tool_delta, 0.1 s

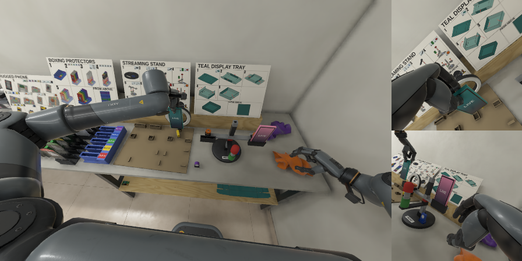R 439 522 262, -45 81 37, -20 -49 85, 37, tips 17 20 123, 26 73 124, 6 73 125, -13 40 66. L -100 413 480, -2 100 2, -12 1 -99, 2, tips 17 -36 123, 24 -55 124, 6 -54 124, -13 -42 57. Head 6 50. Camera 708, 0 77 64, 100 0 0

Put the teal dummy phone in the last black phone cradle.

R500500500t499499500i500500500m500501500r500500500 L554518483500500499498t506465481i499519491m500517490r500501500
